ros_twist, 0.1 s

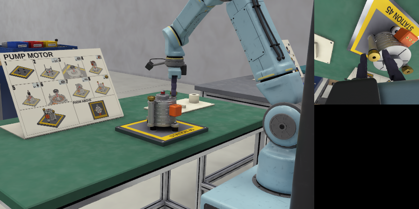R 531 -81 137, 0 0 -100, -67 74 0, 33. Camera -304 899 382, 66 -71 -23, -73 -69 2

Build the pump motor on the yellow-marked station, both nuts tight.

twist: {linear: {x: 0.018, y: 0.030, z: 0.001}, angular: {x: -0.01, y: -0.02, z: 2.17}}
gripper: {position: 0.033}
